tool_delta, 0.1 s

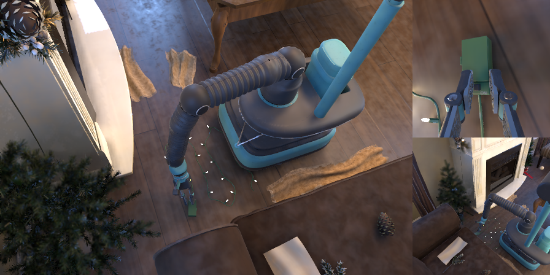R -4 1494 452, 28 77 -57, -94 34 1, 19. Camera 1532, 4 89 46, 100 -5 0

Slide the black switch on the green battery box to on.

R499500502499500499539
